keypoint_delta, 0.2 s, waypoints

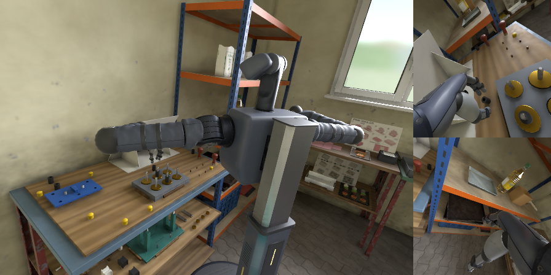R 486 403 1310, 0 100 0, -47 0 88, 96, tips 15 -12 123, 21 106 124, 4 106 125, -13 107 122, -28 104 102. L -219 531 1058, 1 100 -1, -40 0 -92, 35, tips 15 -22 124, 24 -72 126, 6 -72 126, -10 -40 66, -21 -39 59. Base. Camera 632, 4 33 94, 99 -12 0

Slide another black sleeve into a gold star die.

R500500500 L491516527502500501493500504t500500500i500501500m500500500r500500500l499500500 B500500500
